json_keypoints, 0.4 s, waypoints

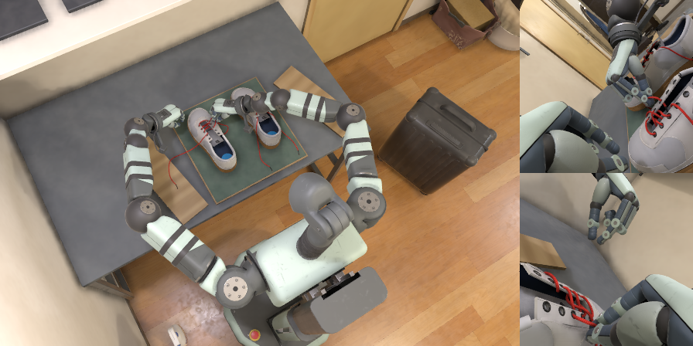R 619 -24 860, 11 37 -92, 71 62 33, 0, tips 11 33 106, 15 40 104, 5 37 55, -8 35 50. L 643 93 913, 6 -29 -96, -32 90 -29, 0, tips 13 -31 105, 13 -48 105, 5 -36 63, -8 -34 56. Base. Camera -30 280 2260, 27 -23 -94, -51 -86 6
{"right": {"points": [606.0, -68.7, 971.2, 611.8, -30.5, 857.2, 626.0, -18.1, 863.8], "thumb": [11.3, 33.0, 105.8], "index": [14.5, 39.5, 104.4], "middle": [5.1, 37.2, 55.4], "ring": [-8.4, 34.7, 49.8]}, "left": {"points": [634.9, 127.8, 1027.7, 639.4, 102.2, 910.1, 645.7, 84.2, 916.0], "thumb": [12.9, -30.5, 104.5], "index": [13.4, -47.8, 105.3], "middle": [5.4, -36.4, 62.8], "ring": [-8.4, -33.6, 55.7]}, "base": [0.0, 0.0, 0.000]}

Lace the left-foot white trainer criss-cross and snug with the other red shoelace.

{"right": {"points": [605.0, -70.4, 970.9, 610.1, -31.1, 857.2, 624.8, -19.2, 863.7], "thumb": [13.1, 43.2, 103.0], "index": [15.4, 32.5, 101.6], "middle": [5.1, 37.2, 55.3], "ring": [-8.4, 34.7, 49.7]}, "left": {"points": [635.0, 128.0, 1028.0, 639.3, 102.4, 910.4, 645.7, 84.4, 916.3], "thumb": [12.8, -30.6, 104.6], "index": [13.7, -47.9, 106.0], "middle": [5.4, -36.2, 62.9], "ring": [-8.4, -33.4, 55.9]}}
